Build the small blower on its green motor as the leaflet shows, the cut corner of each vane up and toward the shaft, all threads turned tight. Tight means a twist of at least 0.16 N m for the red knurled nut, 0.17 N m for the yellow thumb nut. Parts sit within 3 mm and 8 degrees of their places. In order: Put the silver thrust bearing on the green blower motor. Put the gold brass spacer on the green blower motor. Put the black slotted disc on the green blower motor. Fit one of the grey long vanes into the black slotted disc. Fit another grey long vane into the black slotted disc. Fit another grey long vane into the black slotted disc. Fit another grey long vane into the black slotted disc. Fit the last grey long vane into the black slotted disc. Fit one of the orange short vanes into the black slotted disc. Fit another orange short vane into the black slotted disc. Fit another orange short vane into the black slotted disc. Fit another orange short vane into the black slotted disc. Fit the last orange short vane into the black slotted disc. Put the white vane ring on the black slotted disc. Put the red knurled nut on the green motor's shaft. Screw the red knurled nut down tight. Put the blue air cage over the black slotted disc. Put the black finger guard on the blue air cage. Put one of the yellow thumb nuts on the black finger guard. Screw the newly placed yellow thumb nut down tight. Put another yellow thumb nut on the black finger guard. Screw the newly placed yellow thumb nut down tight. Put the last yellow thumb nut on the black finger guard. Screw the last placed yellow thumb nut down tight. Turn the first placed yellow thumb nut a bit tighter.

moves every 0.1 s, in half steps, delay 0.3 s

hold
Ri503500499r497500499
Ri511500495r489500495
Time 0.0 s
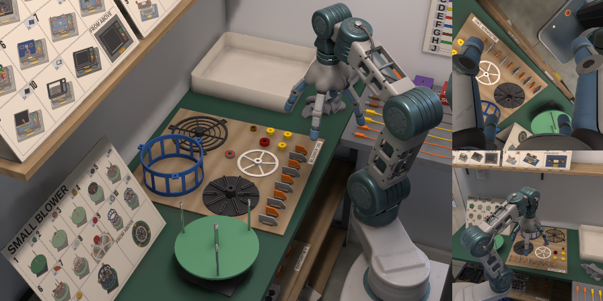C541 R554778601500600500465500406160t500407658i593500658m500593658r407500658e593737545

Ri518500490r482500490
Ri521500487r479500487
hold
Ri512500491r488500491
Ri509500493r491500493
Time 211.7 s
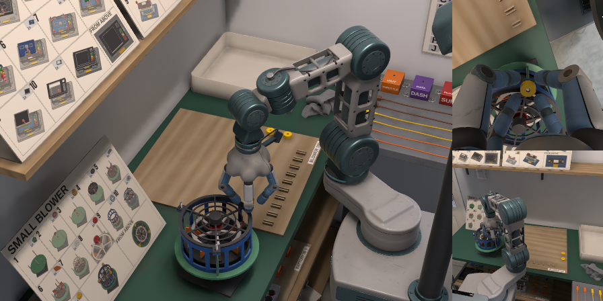C541 R506803550501600500527499404037t500472657i528500658m500528658r472500657e569722580

R500500500498396501500t500504500i494500500m500495500r505500500
R500500500498396501500
R500498500500396500500t500504500i494500500m500495500r505500500
R500498500500394500500t500504500i494500500m500495500r505500500
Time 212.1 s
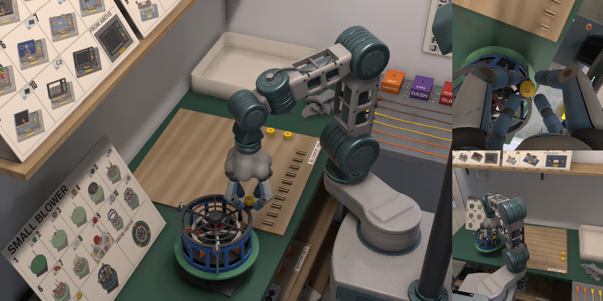C541 R506803550501600500582499442035t500473657i527500658m500527658r473500657e569722580

R501500497498408501500t500504500i494500500m500495500r505500500
R500500500498482501500t500504500i494500500m500494500r505500500
R500500500501560502500t500504500i499500499m500494500r505500500
R500502500502598499500t500501500i496500498m500498499r502500499
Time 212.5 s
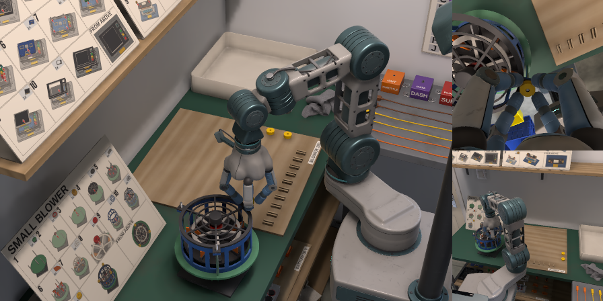C541 R506803550501600500599499515022t500479657i520500658m500520658r480500658e569722580

R500502500500606500500t500503498i491500496m500493496r507500496
R500502500500606500500t500506497i486500494m500489494r511500494
R500500500502606499500t500507496i485500493m500487493r513500493
R497500499502606499500r513500494
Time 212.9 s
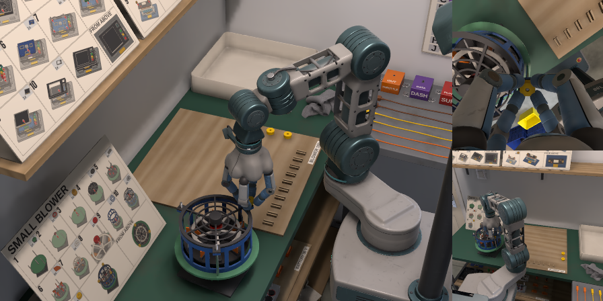C541 R506803550501600500590499456020t500480657i519500658m500519658r480500658e569722580

R498500501500606500500
R498500501500606500500
R498500501500604500500e496498505
R498500501500604500500
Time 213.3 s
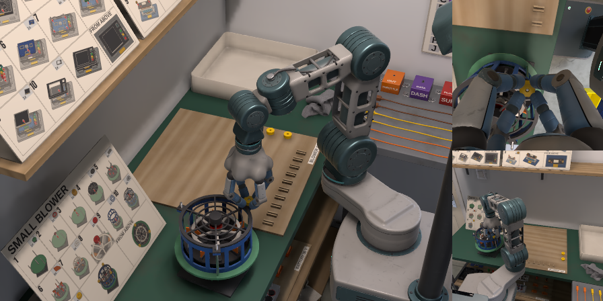C541 R506803550501600500533499405018t500481656i518500658m500518657r481500657e569722580

R500500500500606500500
R498500501502606499500
R498498501500604500500
R500500500500606500500
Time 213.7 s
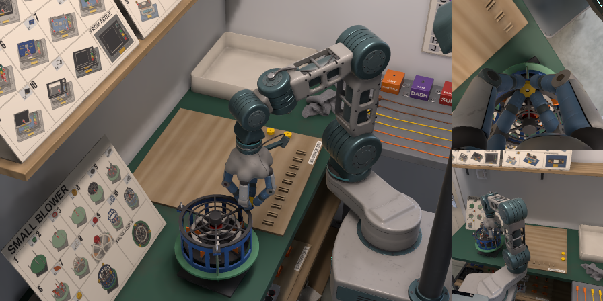C541 R506803549501600499456500410018t500481656i518500658m500518657r481500657e569722581

R500500500500606500500
R500500500500604500500
R501500502500604500500
R501500502500606500500
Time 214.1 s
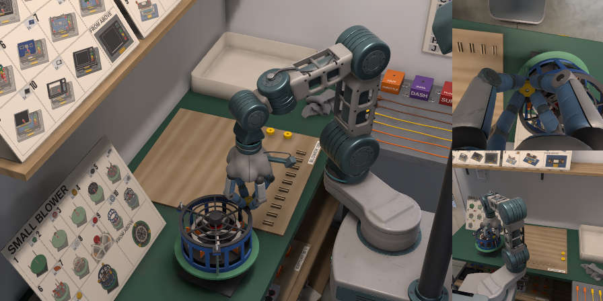C541 R506803549500600500406500467018t500481656i518500658m500518657r481500657e569722580

R500500500500606500500
R500500500500604500500
R500500500500604500500
R500500500500606500500
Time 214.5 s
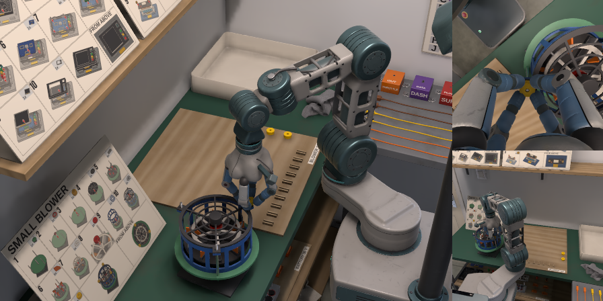C541 R506803550500600500414500552018t500481656i518500658m500518657r481500657e569722580

R500500500500606500500
R500500500500604500500e497500502
R500500500500604500500
R500500500500606500500
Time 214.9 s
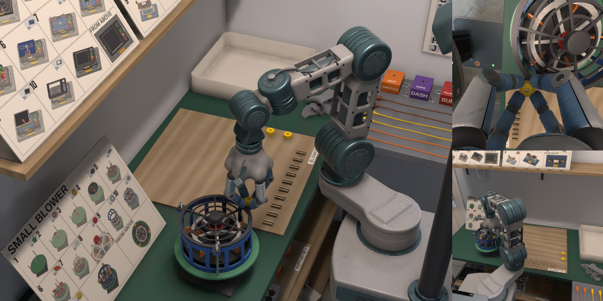C541 R506803550500600500476500597018t500481656i518500658m500518657r481500657e570722580

R500500500499606498500t500504498i490500495m500491496r510500495
R500500500500604500500t500501500i496500499m500497499r503500499
R500500500502598499500t500499500i501500500m500501500r499500500
R500500500502562499500t500497500i503500500m500503500r497500500
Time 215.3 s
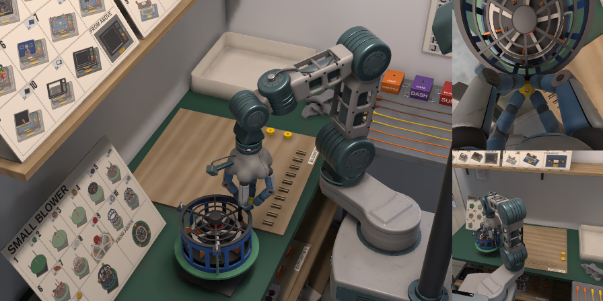C541 R506803550500600500542500591019t500481656i518500658m500518657r481500657e569722580

R500500500500522500500t500495500i505500500m500505500r495500500
Rt500493500i510500499m500508499r492500499
R500500500500500500500t500496501i507500500m500506500r494500500
Ri504500499r497500500
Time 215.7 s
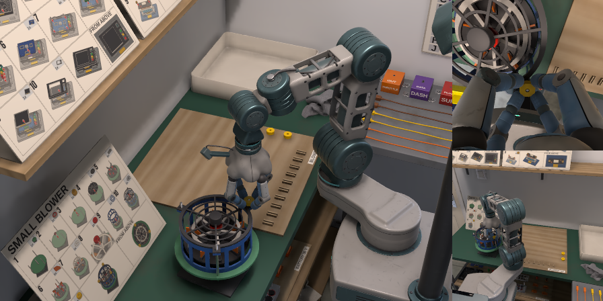C541 R506803550501600500579499562025t500477657i521500658m500522657r478500658e570722579

R500500500500492500500t500499500
R500500500500456500500
R500500500500418500500
R500500500498400501500
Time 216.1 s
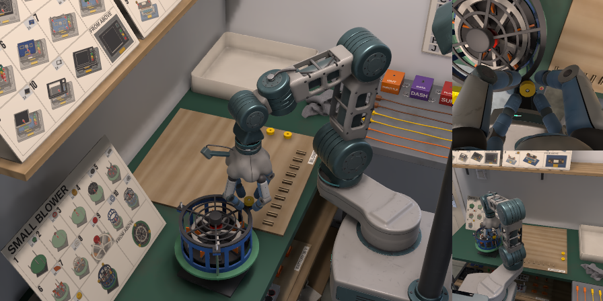C541 R506803550501600500578499563035t500473657i528500657m500527657r472500657e570722579

R500498500498396501500
R500498500500394500500
R500500500500394500500
R500500500500396500500
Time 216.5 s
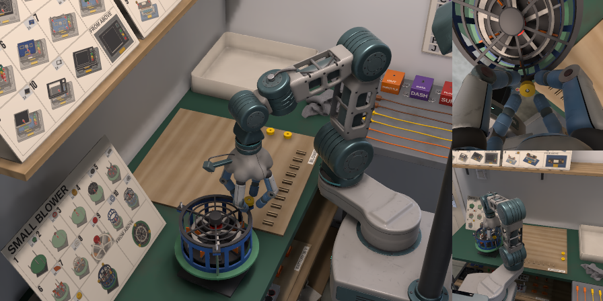C541 R506803550500600500521500598036t500472657i528500657m500527657r472500657e570722580

R500500500500396500500
R500500500500396500500
R500500500499396498500
R500500500499394498500
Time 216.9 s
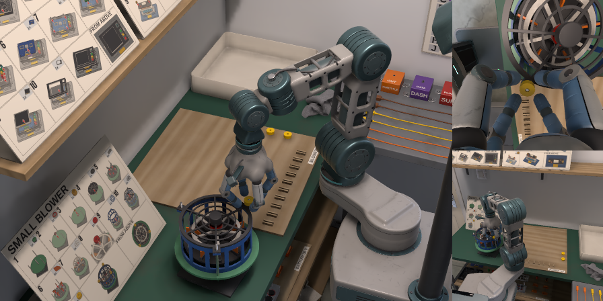C541 R506803550500600500446500584036t500472657i528500657m500527657r472500657e569722580

R500500500498394501500
R500500500498396501500
R500500500500396500500
R500500500500396500500
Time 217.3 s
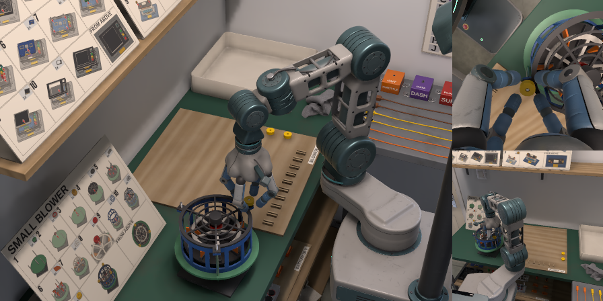C541 R506803550500600499402500521036t500472657i528500657m500527657r472500657e569722580

R500500500500396500500
R500500500500396500500
R500500500500394500500
R500500500500394500500
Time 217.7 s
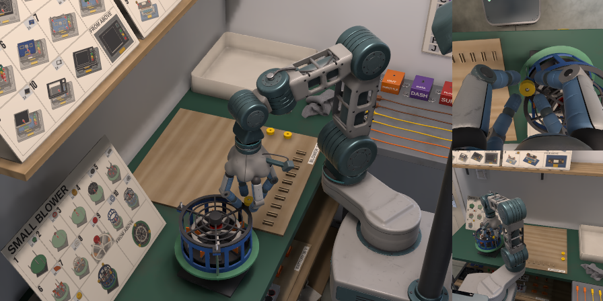C541 R506803550501600499415500447036t500472657i528500657m500527657r472500657e569722580

R500500500500396500500
R500500500500396500500
R500500500498396501500
R500500500498396501500
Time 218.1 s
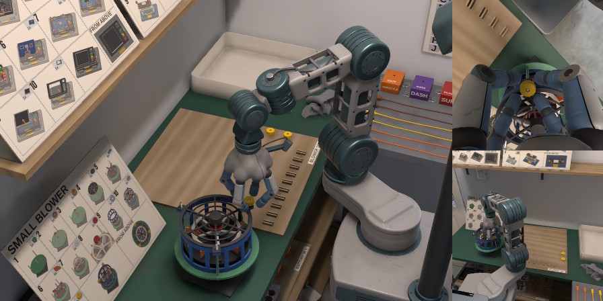C541 R506803550501600500487500401036t500472657i528500657m500527657r472500657e569722580

R500500500500396500500
R500500500500394500500
R502500499500394500500t500504500i496500500m500495500r505500500
R502500499498396501500
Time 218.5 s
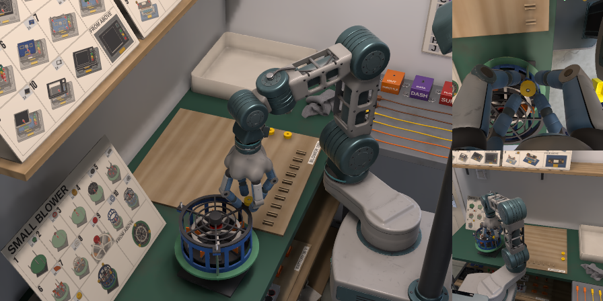C541 R506803550501600500553499415036t500472657i528500657m500527657r472500657e569722580

R500500500498396501500i496500500m500495500r505500500
R498500501500396500500t500504500i496500500m500495500r505500500
R500500500500410500500i496500500m500495500r505500500
R500500500500482500500t500504500i496500500m500495500r505500500
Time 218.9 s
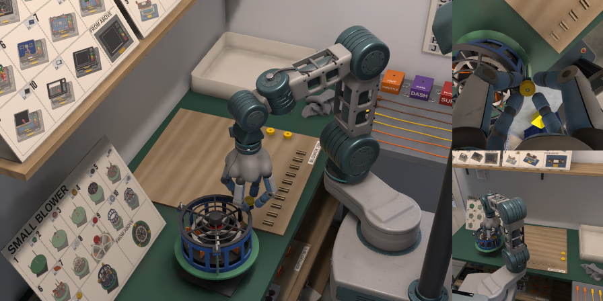C541 R506803550501600500599499486027t500476657i524500657m500522657r477500657e569722580

R500498500501560502500t500504501i496500501m500500499r505500500
R500500500501598502500t500504500i495500500m500501499r500500499
R500500500500606500500t500501500i499500500m500497499r503500499
R500500500500606500500t500503498i494500497m500491497r507500497
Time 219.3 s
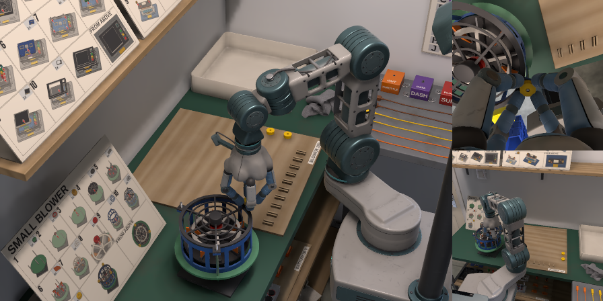C541 R506803549501600500599499483021t500480658i520500658m500520658r481500658e569722580

R500500500500604500500t500506496i490500494m500487495r512500494
R500500500500604500500t500508496i487500493m500486494r514500493
R500500500502606499500
R500500500502606499500r513500494e496500505
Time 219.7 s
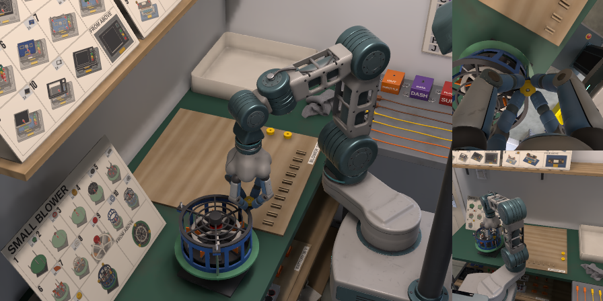C541 R506803550500600500566500425019t500481657i519500658m500519657r482500658e569722580

R500500500500606500500
R501500502498604501500
R500500500499604498500
R500500500502606499500
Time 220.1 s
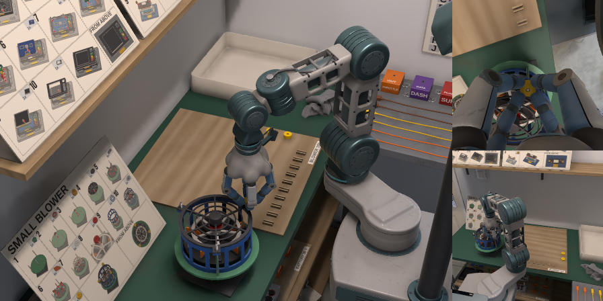C541 R506803550500600500493500400018t500481657i519500657m500519658r482500658e569722581

R500500500502606499500
R500500500500604500500
R500500500500604500500
R500500500500606500500
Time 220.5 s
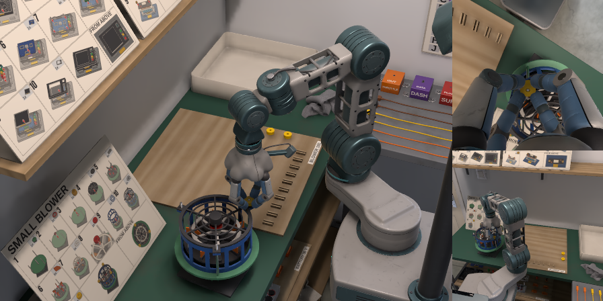C541 R506803550501600500419500442018t500481657i519500657m500518657r482500658e569722580

R500500500500606500500
R500500500500604500500
R499500498500604500500
R499500498500606500500
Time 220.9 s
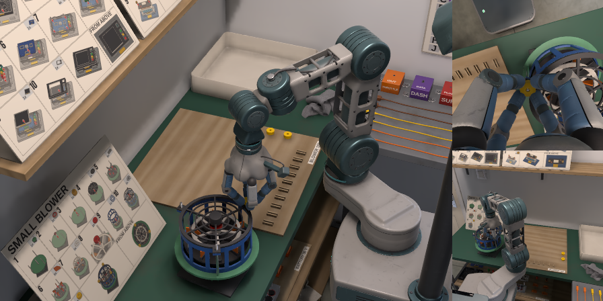C541 R506803550500600500400500506018t500481657i519500657m500518657r482500658e569722580

R500500500500606500500
R500500500500604500500
R499500498500604500500
R498500501500606500500
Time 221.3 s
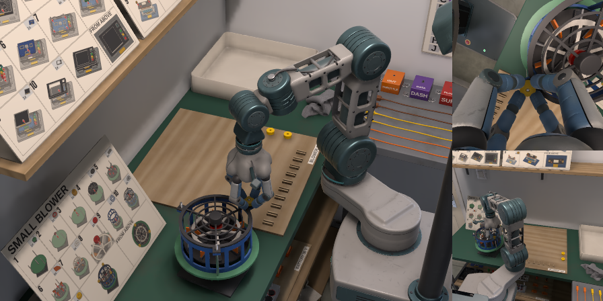C541 R506803550500600500434500575018t500481657i519500657m500518657r482500658e569722580

R498500501500606500500e497498504
R498500501500606500500
R498500501500604500500t500505498i491500496m500490496r510500496
R497500499500604500500t500502499i497500499m500497499r503500499
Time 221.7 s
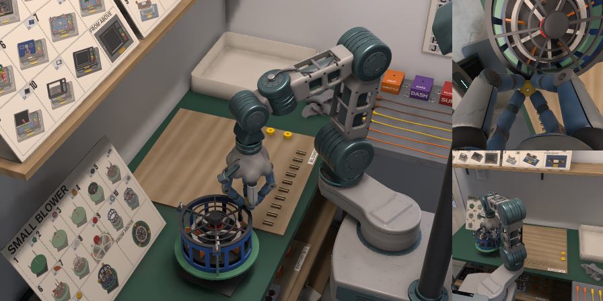C541 R506803550501600500505500600018t500481657i519500657m500519657r482500658e569722580

R498500501500598500500t500499500i501500500m500501500r499500500
R500500500500562500500t500497500i503500500m500503500r497500500
R500500500500524500500t500495500i505500500m500505500r495500500
Rt500492500i508500500m500508499r491500499
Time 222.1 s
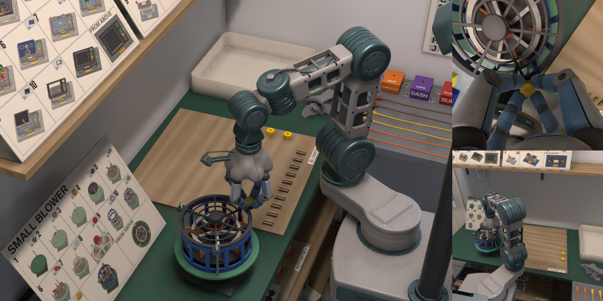C541 R506803550501600499577500564021t500480657i520500657m500520658r480500658e569722580

Rt500495500i505500500r494500499
Rt500497500i503500500m500504499
R500500500500492500500m500501500
R500500500500456500500
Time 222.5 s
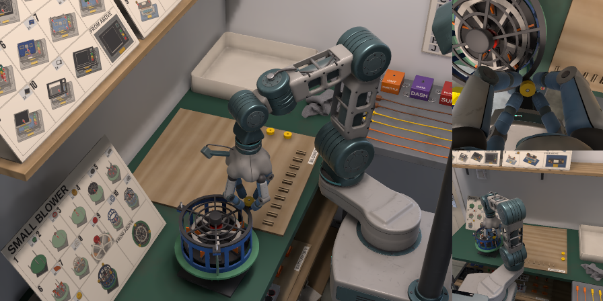C541 R506803550501600499580500560035t500473657i527500657m500527657r473500658e569722580

R500500500500416500500
R500500500500398500500
R500500500500396500500
R500500500498396501500
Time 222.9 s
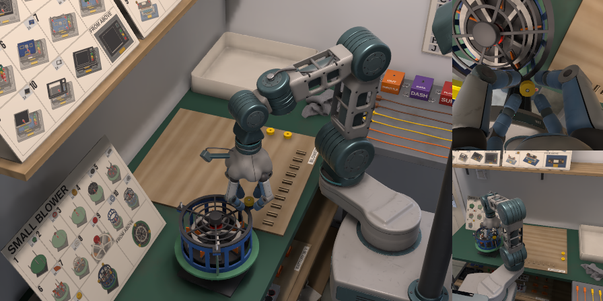C541 R506803550501600500548500588036t500472657i527500657m500528657r472500657e569722580

R500500500498394501500
R500500500500394500500
R500500500500394500500
R500500500498396501500
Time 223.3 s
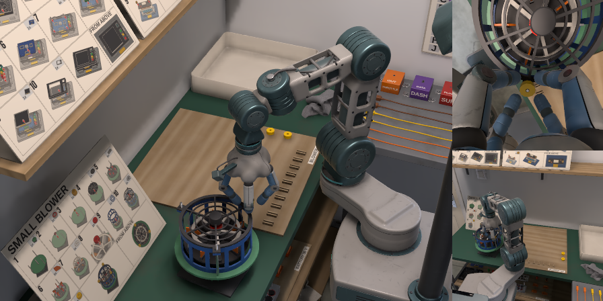C541 R506803550500600499482501598036t500472657i527500657m500528657r472500657e569722580

R500500500498396501500
R500500500500396500500
R500500500500394500500
R500500500500394500500
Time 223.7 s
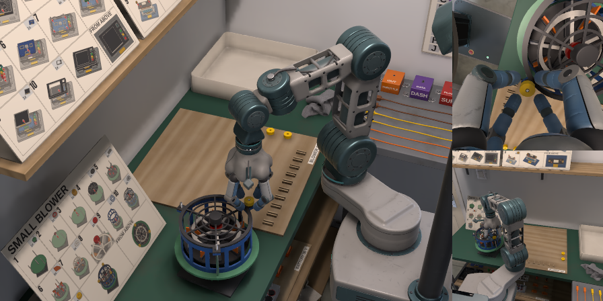C541 R506803550500600499418501557036t500472657i527500657m500528657r472500657e569722580

R500500500500396500500
R500500500500396500500
R500500500500394500500
R500500500498394501500
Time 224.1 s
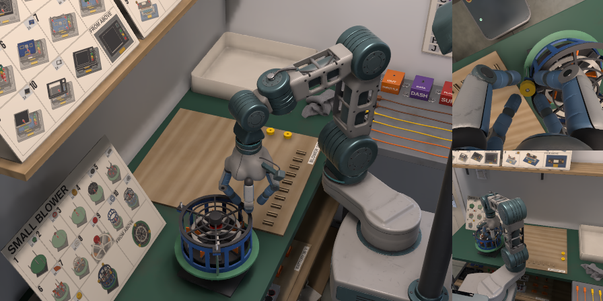C541 R506803550500600499402500483036t500472657i527500657m500528657r472500657e569722580

R500500500498396501500
R500500500500396500500
R500498500500396500500
R500498500500394500500
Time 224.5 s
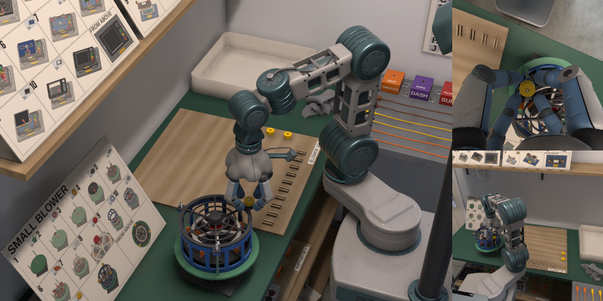C541 R506804550501600499443499418036t500472657i527500657m500528657r472500657e569722580

R500500500500394500500t500504500i495500500m500496500r504500500
R500502500500396500500
R500500500498396501500t500504500i495500500m500495500r504500500
R500500500498394501500t500505500i495500500m500495500r504500500
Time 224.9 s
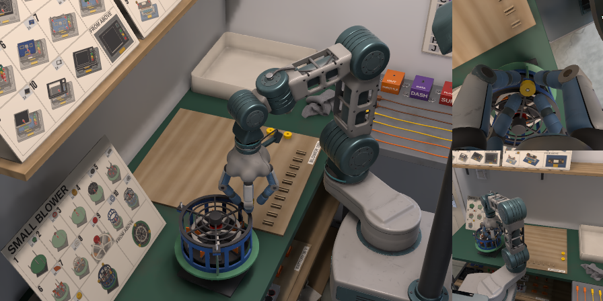C541 R506803550501600499517499402035t500473657i526500657m500527657r473500657e569722580

R500500500501410502500i495500500m500495500r504500500
R500500500501482502500t500505500i495500500m500495500r504500500
R500500500500560500500t500505500i499500500m500495500r504500500
R500500500500598500500t500499500i500500499m500501500r505500500
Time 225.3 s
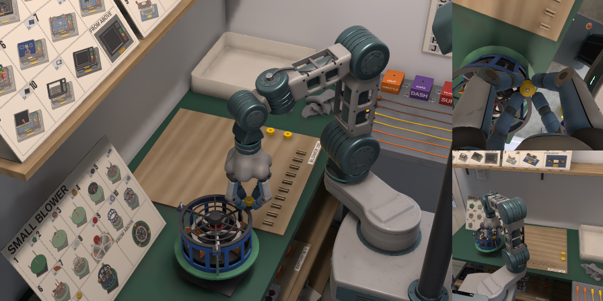C541 R506804550501600500579499439023t500479657i520500658m500521657r478500657e568722580

R500500500502604499500t500502499i495500498m500496498r503500499
R500500500502604499500t500505497i490500496m500491496r506500497
R500500500500606500500t500509496i486500494m500487494r510500494
R500500500500606500500i486500494m500487494r511500494
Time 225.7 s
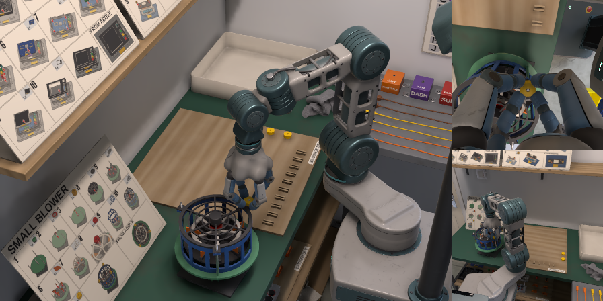C541 R506803550501600500533499406021t500480658i520500658m500520658r481500658e569722580

R500500500500606500500
R500500500500604500500e498500505
R500500500500604500500
R500500500500604500500
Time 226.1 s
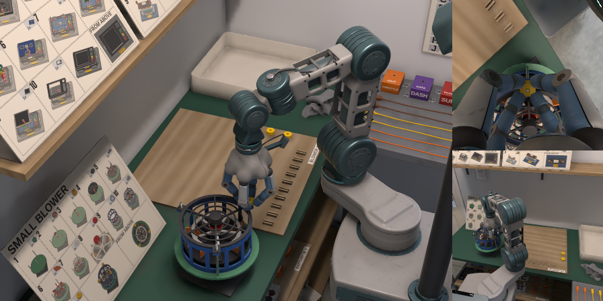C541 R506804550501600499448500415018t500481657i519500658m500519657r481500657e569722580

R500500500499606498500
R500498500500606500500
R500500500500604500500
R500500500500604500500
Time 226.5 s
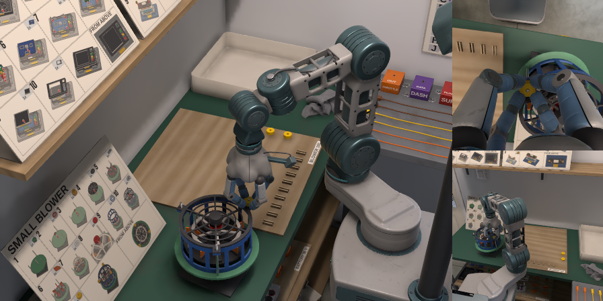C541 R506804550500600499406500466018t500481657i519500658m500519657r481500657e569722581

R500498500500604500500
R500500500502606499500
R500500500502606499500
R500498500500604500500
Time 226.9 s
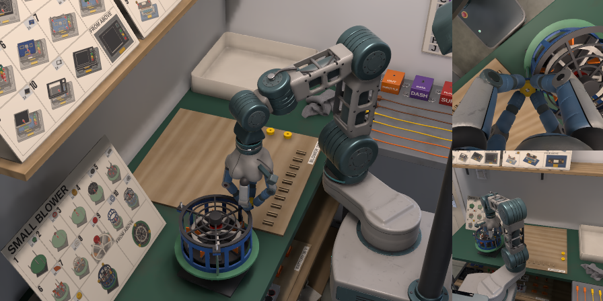C541 R506804550500600499409500542018t500481657i519500658m500519657r481500657e569722580

R500498500500604500500
R500500500500606500500
R500500500500606500500e497498504
R500498500500604500500
